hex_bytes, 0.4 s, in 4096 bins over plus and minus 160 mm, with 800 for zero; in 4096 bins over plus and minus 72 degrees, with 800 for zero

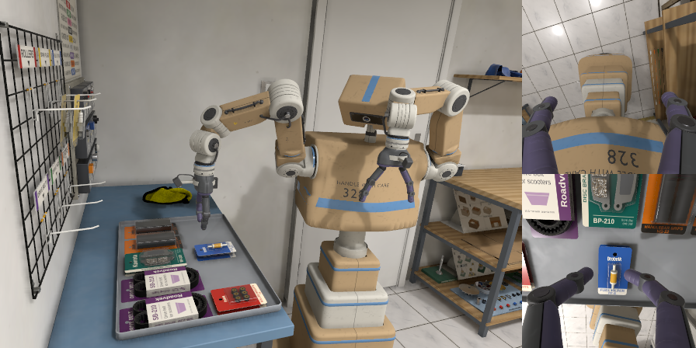R -147 441 977, -2 100 -1, -35 0 94, 38, tips 0 -28 146, 0 27 146. L 387 329 969, 0 100 0, -99 0 -13, 126, tips 0 75 146, 0 -74 147. Base. Camera 566, 2 28 96, 100 -7 0

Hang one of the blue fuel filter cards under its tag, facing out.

63C880A867FE69780DB34800800800800800800802806800800800800000800800800800800800800800800
